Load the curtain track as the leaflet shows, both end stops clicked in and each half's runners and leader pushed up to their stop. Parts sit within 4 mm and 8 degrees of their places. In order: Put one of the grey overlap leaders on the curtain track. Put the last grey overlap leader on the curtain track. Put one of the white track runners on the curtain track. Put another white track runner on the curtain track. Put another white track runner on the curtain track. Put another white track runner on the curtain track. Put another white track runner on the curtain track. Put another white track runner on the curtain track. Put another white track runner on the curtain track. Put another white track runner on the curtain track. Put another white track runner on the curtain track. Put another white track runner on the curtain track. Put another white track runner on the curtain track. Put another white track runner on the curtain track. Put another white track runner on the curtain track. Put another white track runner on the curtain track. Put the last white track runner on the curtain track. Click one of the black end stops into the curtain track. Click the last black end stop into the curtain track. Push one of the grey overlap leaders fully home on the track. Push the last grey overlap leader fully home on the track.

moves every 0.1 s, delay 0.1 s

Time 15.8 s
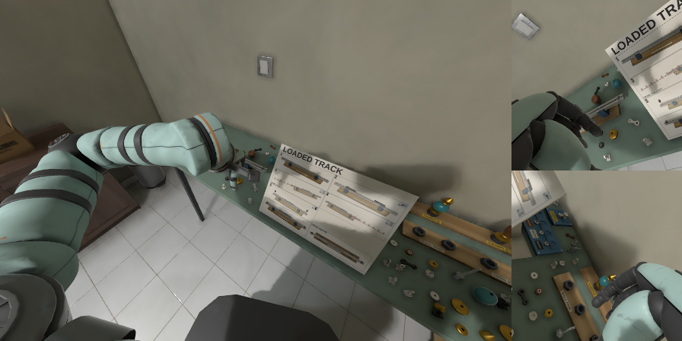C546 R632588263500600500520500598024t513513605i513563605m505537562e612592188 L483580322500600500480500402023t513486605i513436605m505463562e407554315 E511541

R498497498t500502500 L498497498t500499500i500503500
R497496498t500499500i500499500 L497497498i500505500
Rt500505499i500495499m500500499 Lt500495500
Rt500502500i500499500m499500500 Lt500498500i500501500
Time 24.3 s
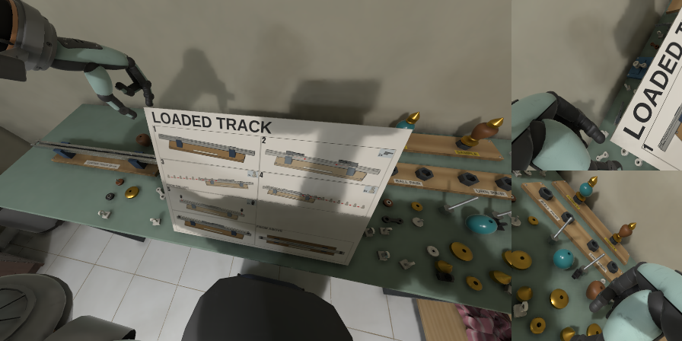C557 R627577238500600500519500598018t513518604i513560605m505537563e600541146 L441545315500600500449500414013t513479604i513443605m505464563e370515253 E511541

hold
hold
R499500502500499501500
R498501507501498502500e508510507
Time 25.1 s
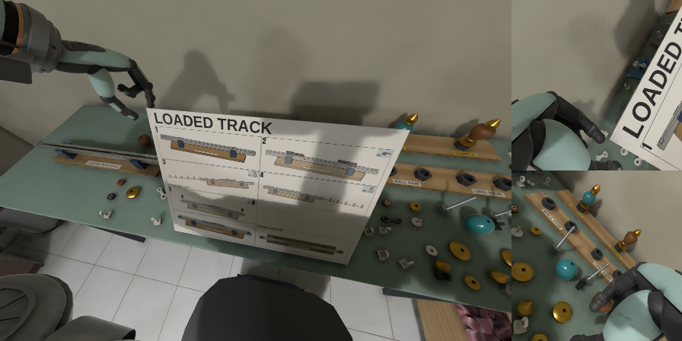C557 R625579245494600502515499599018t513518604i513560605m505537563e606548152 L441545315500600500449500414013t513479604i513443605m505464563e370516253 E511541

R488495540502491505500e528525541
R487490541501490503500e527520548
R486485541500490501500e525515551
R486479540500491499500e522506553
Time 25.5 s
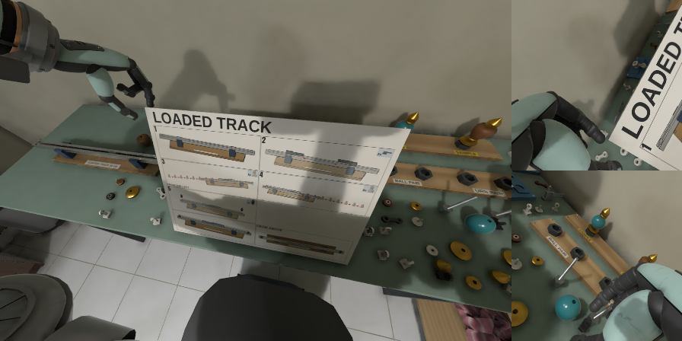C557 R620577262486599502501498600018t513518604i513560605m505537563e617558169 L441545315500600500449500414013t513479604i513443605m505464563e370515253 E511541

R488474536500492496500e518500550
R490471530500493495500e514495546
R492469525501495494500e510490540
R494471520501497494500e507488532
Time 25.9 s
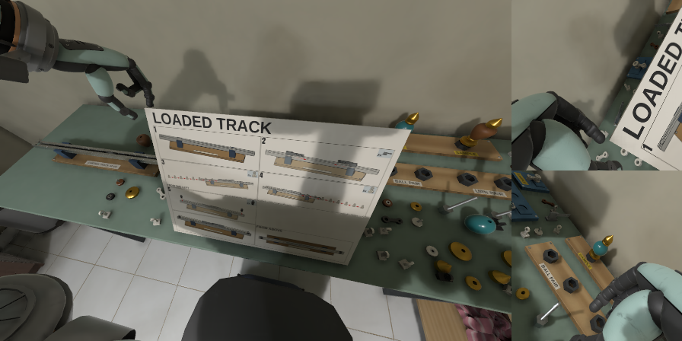C557 R615568278490600499488500599018t513518604i513560605m505537563e626558191 L441545315500600500449500414013t513479604i513443605m505464563e370515253 E511541

R496475514501498494500e505487524
R498480509501499495500e503492517
R499486504e501495511
R500492501501500499500e500497506
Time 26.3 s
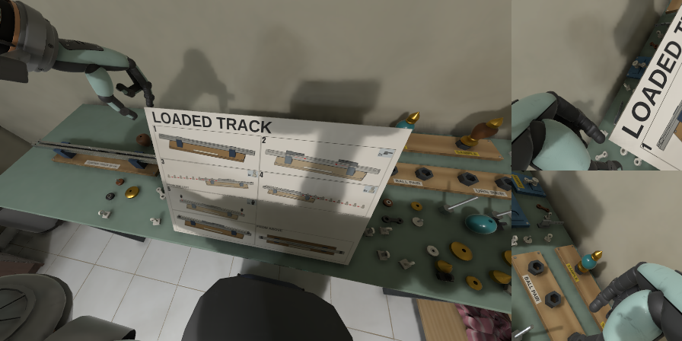C557 R614556285499600500485500599018t513518604i513560605m505537563e628552203 L441545315500600500449500414013t513479604i513443605m505464563e370515252 E511541

hold
hold
hold
R499499499
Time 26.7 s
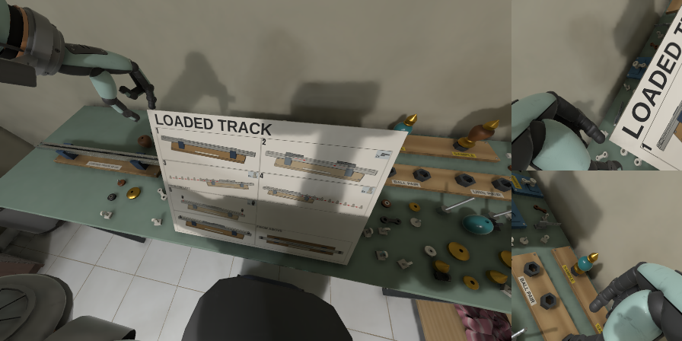C557 R614557286500600500485500599018t513518604i513560605m505537563e628553204 L441546315500600500449500414013t513479604i513443605m505464563e370516253 E511541

hold
R498499500500499500500t500503500i500498500 L499497499
R494499504500497500500t500504500i500497500m500500499 L501492503500499500500
R487498512500493500500t500501500i500501500 L504487510500496500500
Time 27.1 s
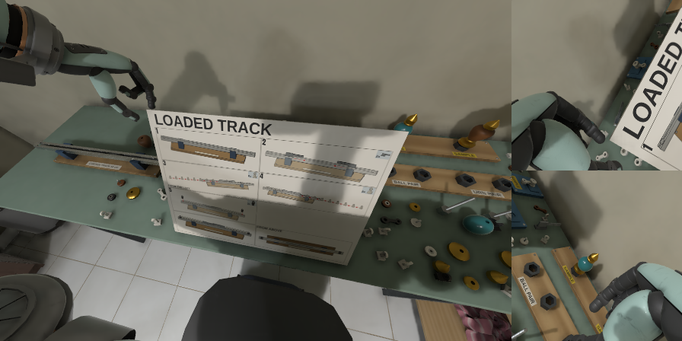C557 R614557286500600500484500599017t513519604i513559605m505537563e628553204 L441546315499600500449500414013t513479604i513443605m505464563e370516253 E511541

R477499524500487500500t500501500i500499500 L507486520500493499500
R468499533500482500500t500505499i500495499m500500499 L510489529500491500500
R463499538500479500500t499500500i500501500m500500501e499484540 L514500533500489501500
R460500540501477501500t500504500i500497500m499500500e495503556 L516513535501488500500
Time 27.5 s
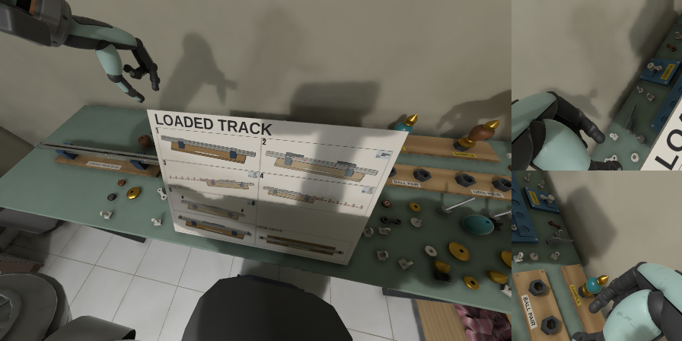C557 R604557296500600499467501594013t513522604i513557605m505537562e629546212 L445541324500600499457499410013t513479604i513443605m505464563e374528273 E511541

R457505543501475501500t500498501i500501501m500500501e489520567 L516529537501488500500
R454512545501475501500t500498500e481527570 L515543538501487500500
R453527546501474500500e473533566 L515556538501487500500
R453539546502474500500t500499500e465537560 L515562538501487500500
